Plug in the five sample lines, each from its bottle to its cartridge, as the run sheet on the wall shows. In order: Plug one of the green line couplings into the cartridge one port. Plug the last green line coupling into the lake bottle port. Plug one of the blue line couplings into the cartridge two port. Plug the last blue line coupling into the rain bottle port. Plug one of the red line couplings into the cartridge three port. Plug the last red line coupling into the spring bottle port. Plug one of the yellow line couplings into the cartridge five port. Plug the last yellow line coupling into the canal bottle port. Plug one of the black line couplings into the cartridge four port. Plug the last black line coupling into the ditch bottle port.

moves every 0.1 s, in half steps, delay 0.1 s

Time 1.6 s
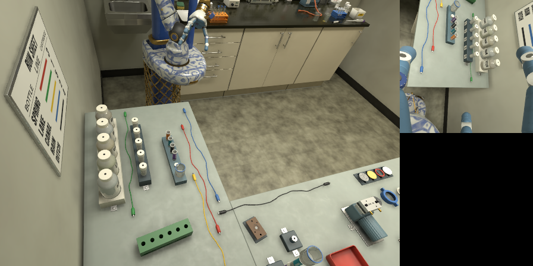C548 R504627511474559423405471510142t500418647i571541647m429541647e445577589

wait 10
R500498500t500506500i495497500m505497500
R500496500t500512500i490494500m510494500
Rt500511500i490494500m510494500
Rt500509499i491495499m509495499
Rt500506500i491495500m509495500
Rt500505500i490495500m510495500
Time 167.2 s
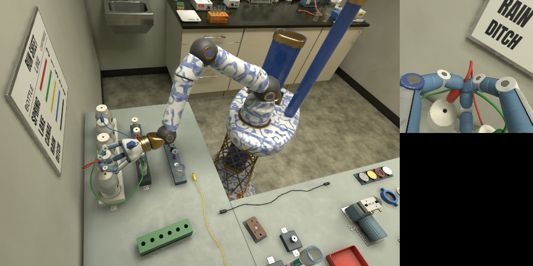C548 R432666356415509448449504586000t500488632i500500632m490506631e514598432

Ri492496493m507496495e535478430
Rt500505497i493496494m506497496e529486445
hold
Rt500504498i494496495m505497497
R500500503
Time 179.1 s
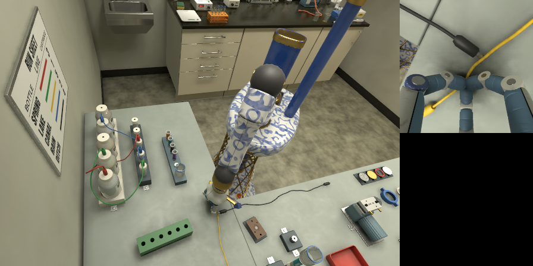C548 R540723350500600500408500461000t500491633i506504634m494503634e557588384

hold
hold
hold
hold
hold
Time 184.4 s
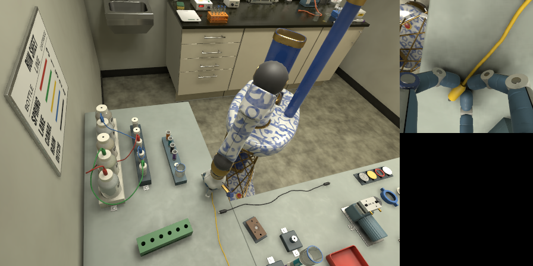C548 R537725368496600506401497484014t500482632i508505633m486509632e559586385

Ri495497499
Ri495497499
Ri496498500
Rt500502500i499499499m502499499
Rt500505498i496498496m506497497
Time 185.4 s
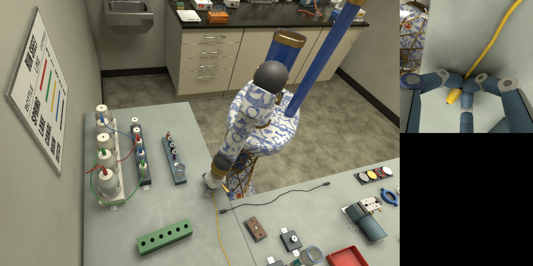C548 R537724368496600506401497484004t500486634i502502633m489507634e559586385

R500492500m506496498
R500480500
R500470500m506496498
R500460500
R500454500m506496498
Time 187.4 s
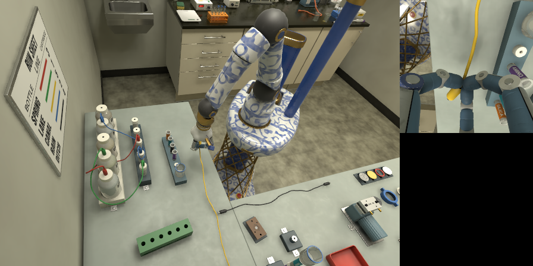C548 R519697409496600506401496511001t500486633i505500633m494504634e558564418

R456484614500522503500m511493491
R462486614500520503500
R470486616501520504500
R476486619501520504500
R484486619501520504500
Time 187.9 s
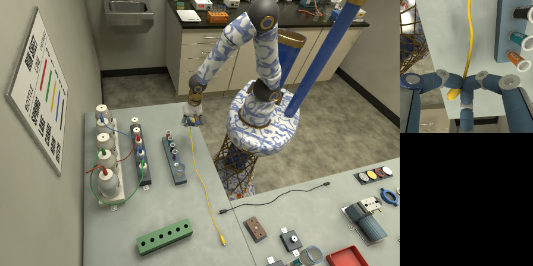C548 R508693439495600505405493529001t500486633i505500633m494504634e554561432

R486486620500520506500
R483480618500520506500
R477472615499522507500
R472460609499522507500
R467450605499522507500
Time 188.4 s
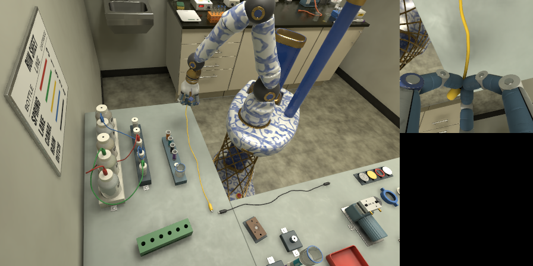C548 R503688471491599505412489547001t500486633i505500633m495504634e554561445

R461442597499520507500
R459434594499520510500
R457428590497520511500
R460424587497522511500
R457424587497522514500
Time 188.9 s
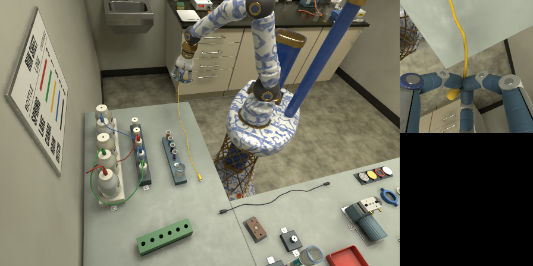C548 R493671496484599505423485563001t500486633i505500633m495504634e555560453

R459424585499522516500
R457424584497522517500
R454424578496522518500
R440430550495520520500e490508521
R427440512496520521500e493504507
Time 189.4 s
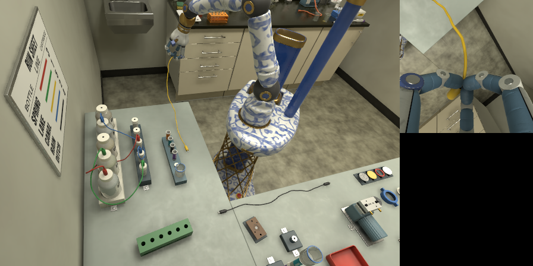C548 R482651517471596506440478577001t500486633i505500633m495504634e554562458

R425464460497522523500e504496484
R433492417497524525500
R438508395495524528500
R444514389495522531500
R446516392495520531500
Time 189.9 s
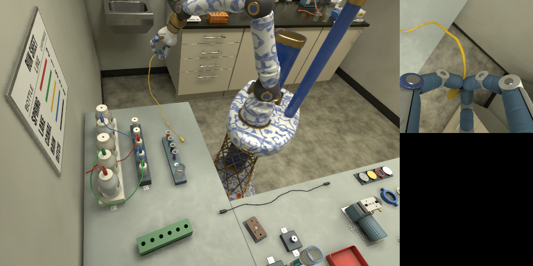C548 R463645501452587509463470588001t500486633i505500633m495504634e555561454

R449516394493518533500
R459516413493514530500
R471516432496510524500
R477516444496506521500
R480518446495506520500
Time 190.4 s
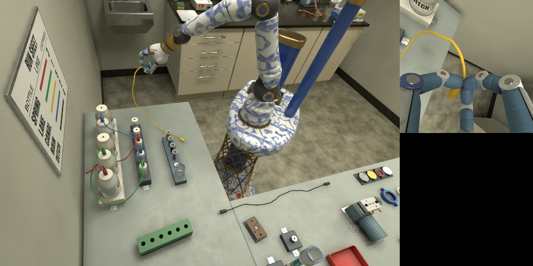C548 R451649478433573513483468593001t500486633i505500633m495504634e558559448

R487518459496504516500
R493514468496502513500
R494508469494500514500
R491508466495498514500
R491510466495498514500
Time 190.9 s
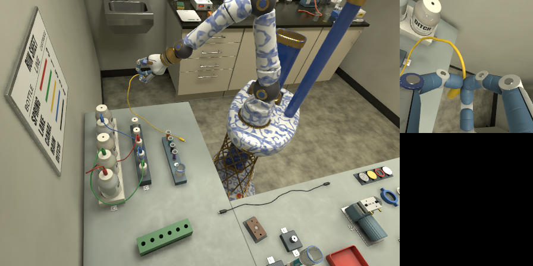C548 R448653469424564513491470595001t500486633i505500633m495504634e558560460

R491512469494500511500
R493514470494500511500t500507495i489496492m510494492
R494534455489496523500t500505497i492498495m507495495
R495556428478490540500t500504498i493498496m506496496
R492572411468486550500t500504497i492498495m506496495e404632641
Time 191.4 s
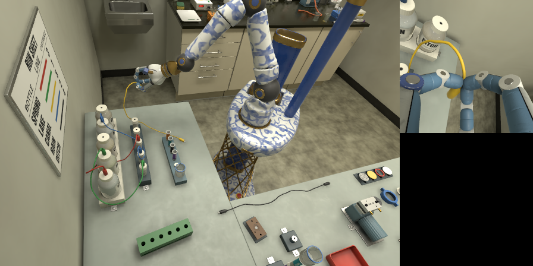C548 R446659458415552507494475597001t500486633i505500634m494504634e553565470

R491580410465484553500t500506496i491497494m508495493
R489582431472488543500i490497493m509494493
R491580458482494527500t500507495i489496492m510494492
R493558479492496514500t500508495m510493491
R497528492t500507495m509494492
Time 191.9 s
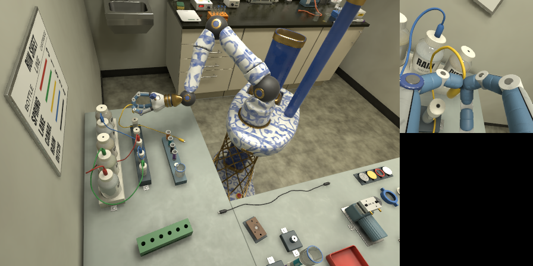C548 R443677441402519491490496599001t500486633i505500634m494504634e529602495

Rt500505497i492498495m507496495
Rt500504497m506496495
hold
Re493482479
R501502501501502499500e482456444
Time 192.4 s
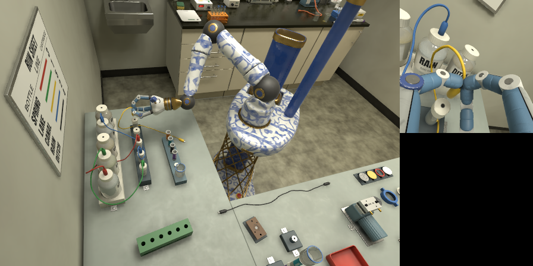C548 R443679441402518490489496599001t500486633i505500634m494504634e527607496

Re476440418
Rt500505497m507495495e476442407
R499498501i491497494m508495494e481448405
R499498501t500506496i490497493m509494493e483458403
R499498501t500507495m510494492e486466403
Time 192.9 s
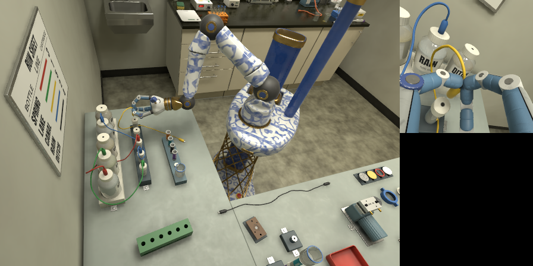C548 R443680441402518490489496599001t500486633i505500634m494504634e522595477

R499498501500502500500t500508495i488496492m510493491e490474404
Ri488495491m511493491e493482412
R500498500
Re498496476
Rt500507495i489496492m510494492
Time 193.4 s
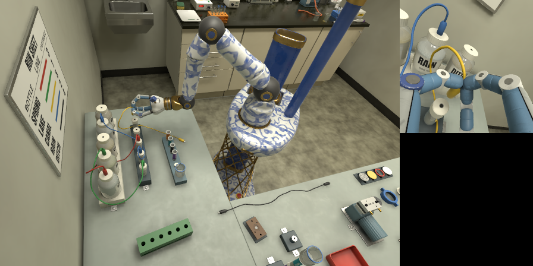C548 R443679441402518490489496599001t500486633i505500633m494504634e520588456

Rt500505497i492498495m507495495
Rt500504497m506496495
R500506500500500492500
R499518499500500475500
R497524500500500469500
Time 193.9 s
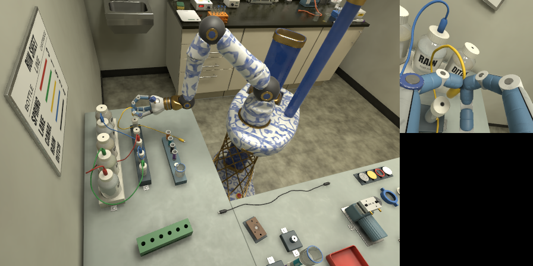C548 R443680441403523490489496599001t500486633i505500634m494504634e520588454

R499522499500500480500t500505497m507495495
R500518500t500506496i491497494m508495493
R500514500t500505497i492498495m506496495
R500512500
R500514500m507495495
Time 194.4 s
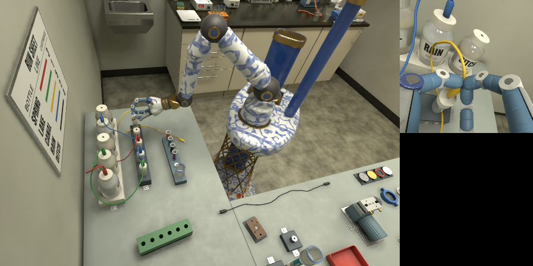C548 R442685441406534491489498599001t500486633i505500634m494504634e521586454

R500516500i491497494m508495494
Rt500506497
Rt500505497i492498495m506495495
hold
hold
R503518500
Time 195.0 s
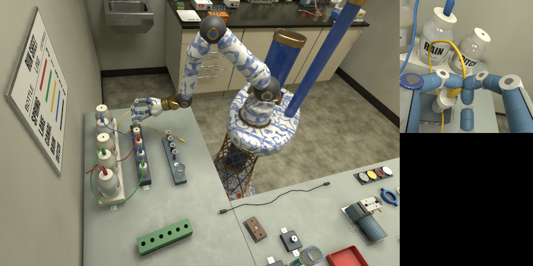C548 R442687441406533490489498599001t500486633i505501634m495505634e520587454

R501526501
R501530501
R501532501
R503530500m505494496
R506526500i488498494m504493496
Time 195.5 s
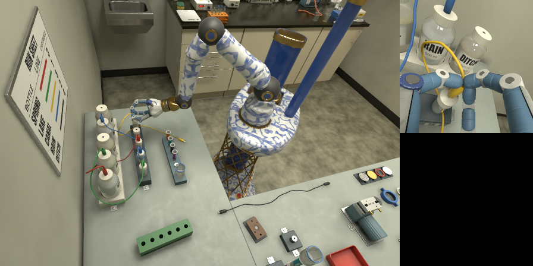C548 R442688441406532490489498599003t500486633i508499634m498506632e519589454

R506524500t500507496i487498493m504492496
R506522500i486498492m504492495
R500510503t500508495i485498491m504492494
R500506503t500509495i484498491m505491494
R499502504t500509494i484497490m506491493
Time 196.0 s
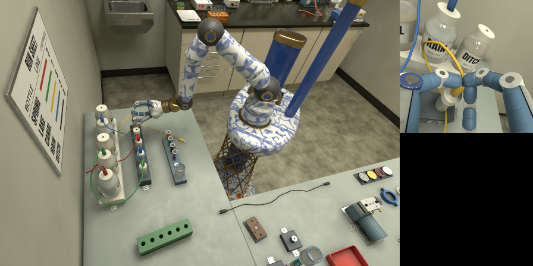C548 R442689440406533490489498599004t500485633i508498634m500506632e519590454

R499498504
R499496504t500511494i483497489m507490492
R500492503t500511493i483497488m508490491
Ri482497487m509490490
Rt500511492i482496487m510490490
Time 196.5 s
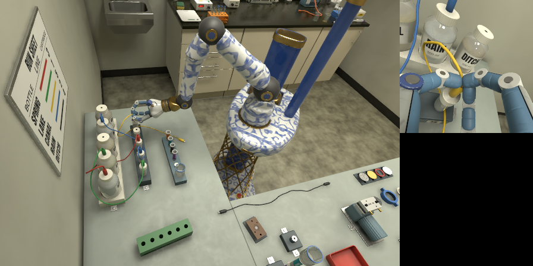C548 R442688440406534490489498599002t500486634i507497634m499505632e520588454

Rt500509494i485498490m507492493
Rt500506496i488500494m504494496
Rt500505497i490500495m502495497
R499496501t500502498i496503497m498498499
Rt500496499i505509498m489503500
Rt500492500i512513499m483507501
Rt500492499i513511500
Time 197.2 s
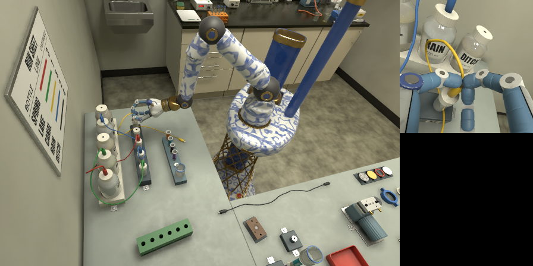C548 R442688441406534491489498599004t500484633i507501633m494505632e520588454

hold
Rt500499499i504503500m496502500
hold
R501500499
R504496499
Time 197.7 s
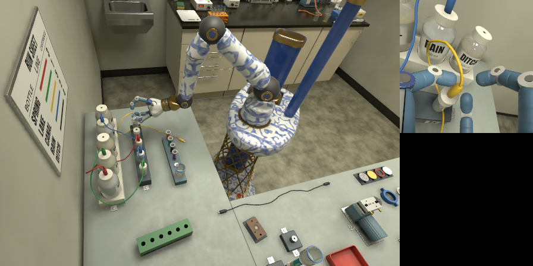C548 R442688441406534491489498599030t500477632i520511633m480511633e520588454

R510490501
R523482503
R538476507500500497500
R555478512496504484500
R567484518490508468500
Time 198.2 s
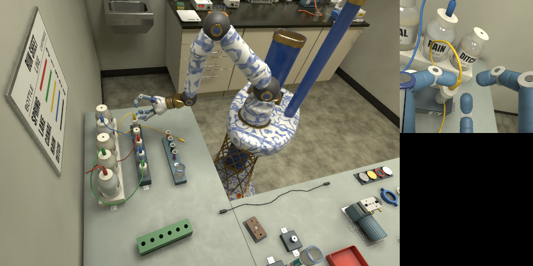C548 R448684441407536491489498599030t500477632i520511633m480512633e523584454

R567492518488516452500
R562496516487522442500
R560502516485528438500
R560504519485532435500
R560506519482532438500
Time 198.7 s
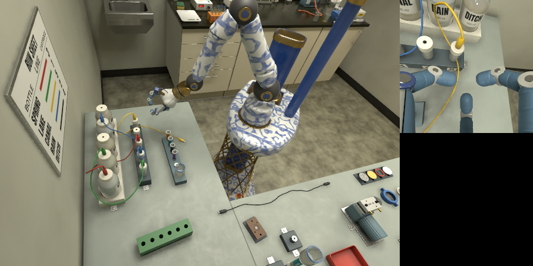C548 R465684447431572499509510599030t500477632i520512633m480512633e543567452

R561508518480534438500
R564510521480534441500
R568510522478536442500
R574514527482540444500
R578516532487542445500
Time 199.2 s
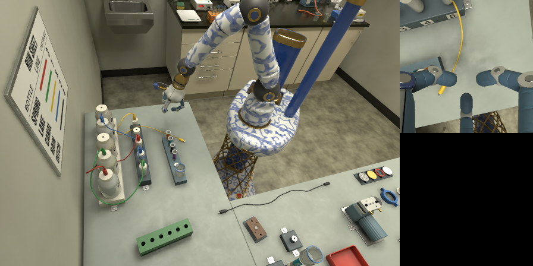C548 R484687453476597498545513588030t500477632i520512633m480512633e549563445

R587518532494546452500e480512497
R585518530498548462500
R557512519501532476500
hold
R503500500
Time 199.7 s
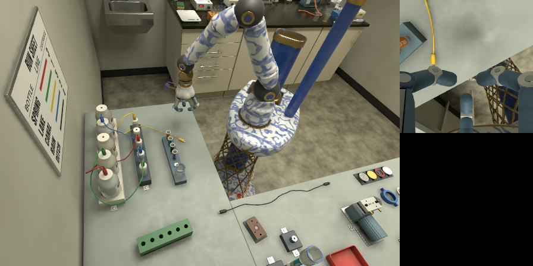C548 R503691459507600496574498567030t500477632i520512633m480512633e546564444

hold
R496502499500498500500
R472510489500492500500
R446516475500484500500
R426524464500476500500
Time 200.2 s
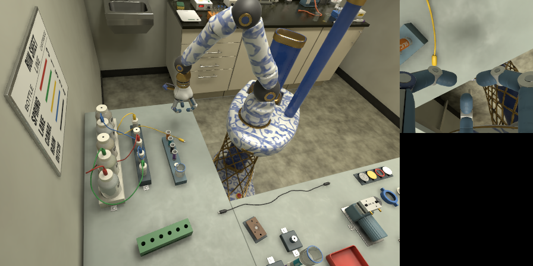C548 R499692458507600497571497570030t500477632i520512633m480512633e544566444

R419530460501472501500
R420540461500472503500
R427550465499472501500
R450556477499476501500
R476554488499482501500
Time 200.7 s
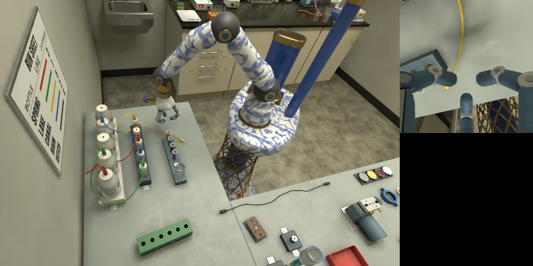C548 R480702448509600499552497585030t500477632i520512633m480512633e529578439

R493536496500488503500
hold
hold
hold
hold
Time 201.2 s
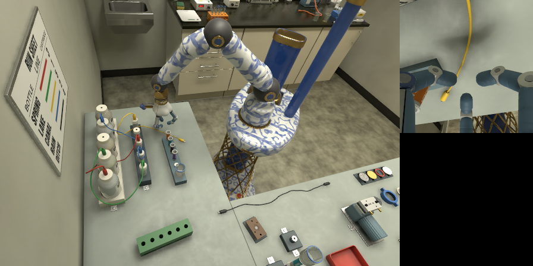C548 R478709447508600499546497589030t500477632i520512633m480512633e524583439

R497532500500498506500
R493562499500494511500
R493566499500494511500
R496552499500496508500
R500536500
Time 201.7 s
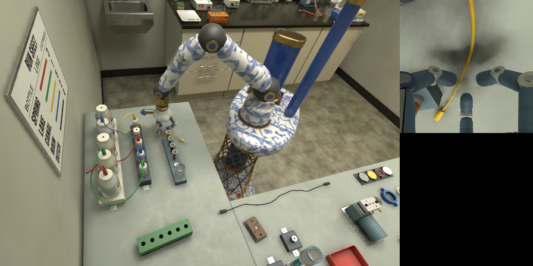C548 R476720447502600500543500590030t500477632i520512633m480512633e520588439

R500528500e487516510
hold
R500504500
hold
hold
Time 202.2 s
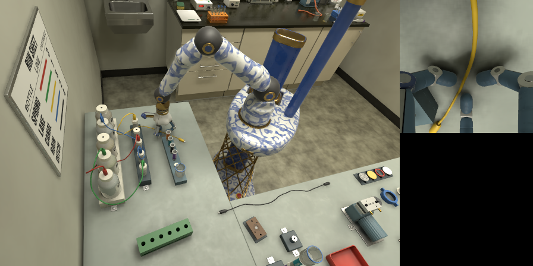C548 R476724447500600500543500590030t500477632i520512633m480512633e517592441

Rt500504500i498499500m503498500
Rt500506500i496497500m505497500
hold
Rt500504500i496497500m505497500
Rt500503500i495498500m505497500
Rt500503500i495498500m505497500
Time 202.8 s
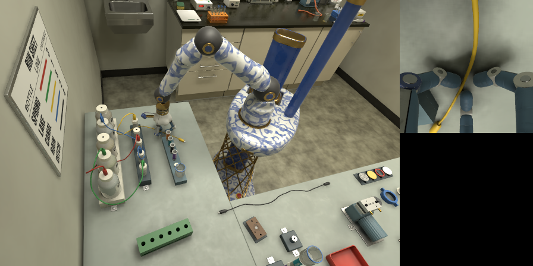C548 R476724447500600500543500590019t500483632i516509633m485509633e517592441

Rt500504500i495498500m505497500
Rt500504500i496497500m505497500
Rt500504500i496497500m505497500
Rt500504500i496497500m505497499
Rt500505500i495497500m506497499
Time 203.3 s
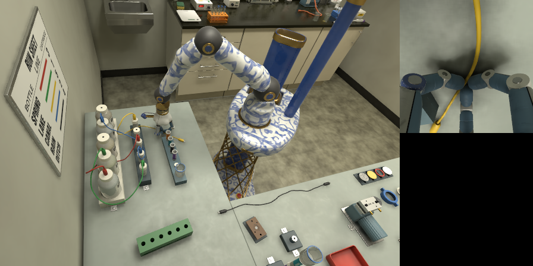C548 R476724447500600500543500590005t500489633i509505633m492505634e517592441

Rt500505500i495497500m506497499
Rt500501499i494497499m502499499
Rt500504497i495498496m505497496
Rt500507495i492496493m508495493
Rt500510494i489494491m511493491
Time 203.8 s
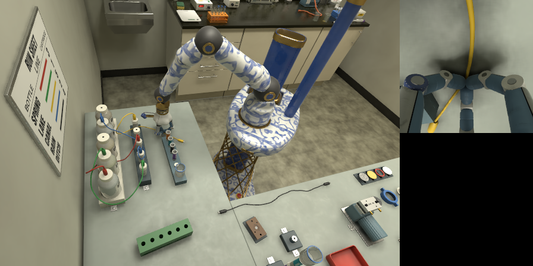C548 R476724447500600500543500590001t500490634i507504635m494504634e517591441

Rt500510493m512492490
R500498500i489493491
R500492500
R500480500
R500470500
R500464500
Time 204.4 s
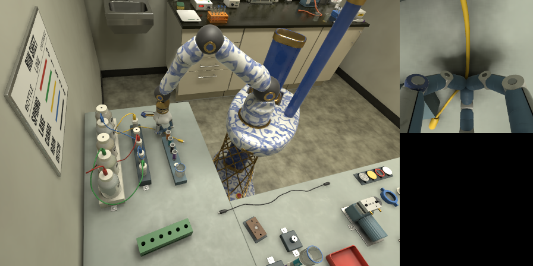C548 R476722447500600499543500590000t500491634i507504634m494504634e518590441

R500464500
R501476501
hold
hold
hold
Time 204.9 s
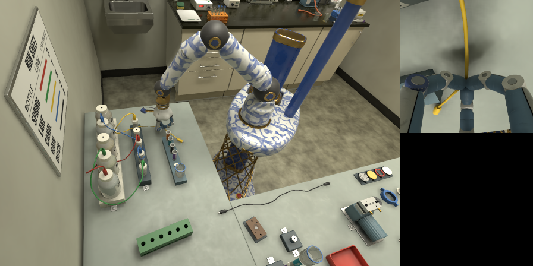C548 R476716447500600500543500590000t500491634i507504634m494504634e521585440

hold
R500488525
R499480552
R499492572
R498512582
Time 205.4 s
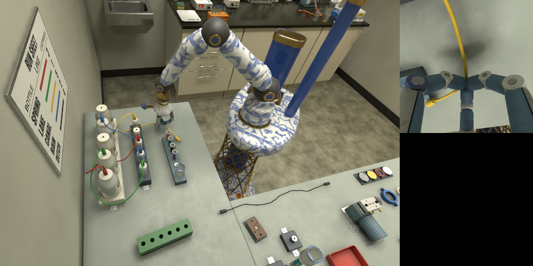C548 R476713454500600500543500590000t500491634i507504634m494504634e522584443

R495528582
R494536575501500501500
R496538550
R499536527
R499522510
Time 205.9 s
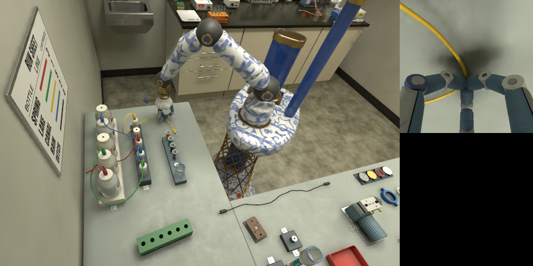C548 R475721472500600500543500590000t500491634i507504634m494504634e518590455

R500508503
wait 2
R500500500t500509494m511493491
Rt500502496i497498494m504497494
Rt500487500i511506498m489505498
Rt500478500i520511499m479511499
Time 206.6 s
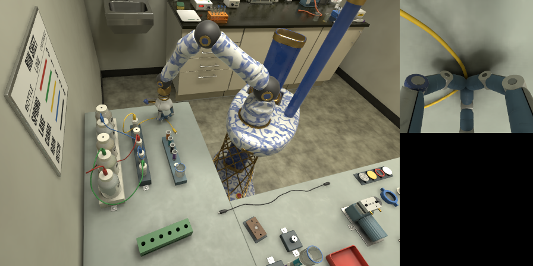C548 R475723472500600500543500590000t500491634i507504634m494504634e517593456

Rt500478502i520512502m478512501
Rt500488501m486508501
Rt500496499
Rt500500499i502501500
hold
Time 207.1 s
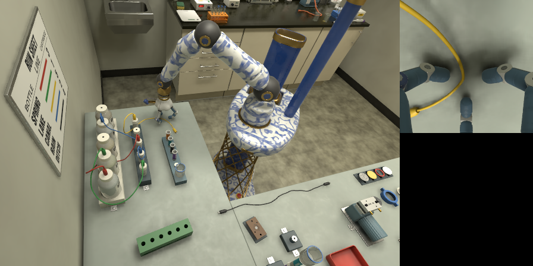C548 R475723472500600500543500590048t500467634i527516633m472516633e517593456

hold
hold
R500488500t500505499i496498499m504498499
R500474500
R503458497i496498500e521470501
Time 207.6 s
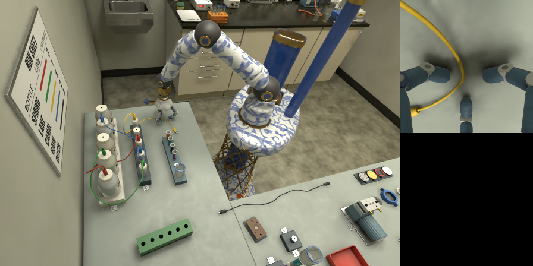C548 R475723472500600500543500590047t500469633i527516633m472516633e517592456

R507448490500502500500t500504500i496497500m504498500e528462494
R528440466497518497500t500505500i496497500m504498500
R550438437497536494500m504498500
R567444417497552492500t500502499i496498498m503498498
R573462412498560490500t500507496i489494493m510494494
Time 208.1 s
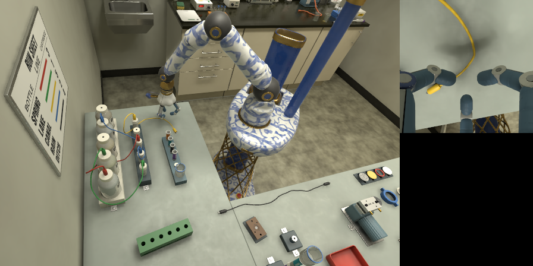C548 R481709466501600499554500584032t500477632i521512633m479513632e526581450

R561498426498556490500t500499499i498499499m502499499
R543526447499542493500t500504498i493496497m507496497
R522526471497524494500t500497503i505503504m496502504
hold
Rt500497502
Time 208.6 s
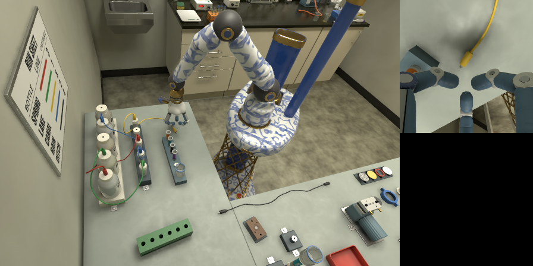C548 R494708449506600496583498556020t500480630i514508630m485509630e530576439

hold
R500506503
R492530514501494499500
R483556526501488499500
R485562521500488500500
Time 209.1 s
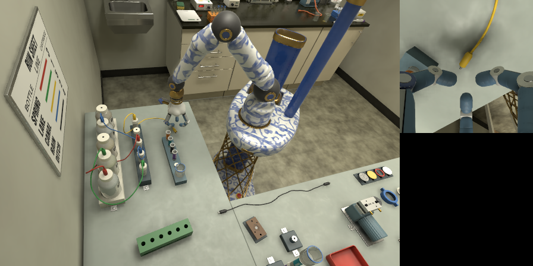C548 R494711450507600496583497556029t500477632i519511633m481511633e528578440

R492554514499492501500
R499540504
R501530501501498501500e485520513
hold
R500504500
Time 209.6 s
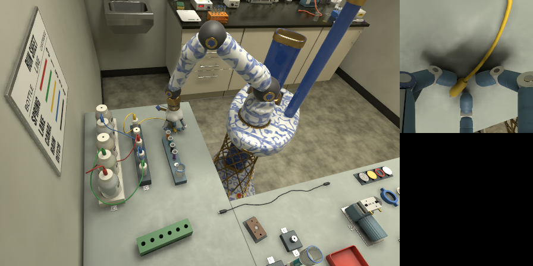C548 R492724453507600496579497562029t500477632i519511633m481511633e519588444

R500500500
hold
Rt500504500i498499500m503499500
Rt500506500i496497500m505497500
hold
Rt500504500i496497500m505497500
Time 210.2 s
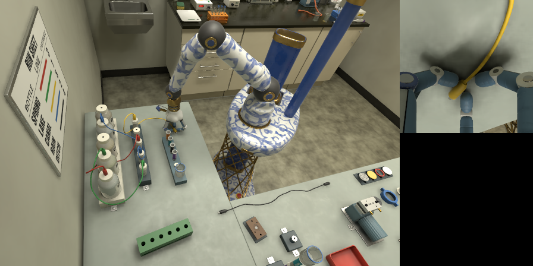C548 R492725453507600496579497562024t500481632i517510632m483510633e519588444

Rt500501500i496498500m505497499
Rt500498500i496498500m500500499
Ri496498500
Ri496497500
Ri496497500
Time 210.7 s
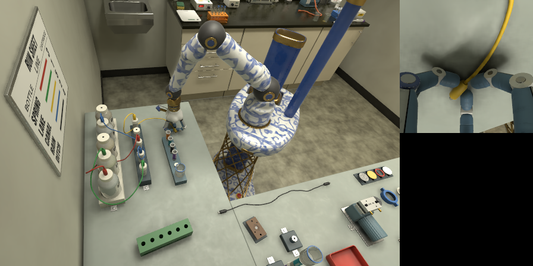C548 R492724453507600496579497562017t500481633i512507633m486509632e519588444

Ri495497500
Ri495497500
Ri495497500
Ri495497500
Ri495497499
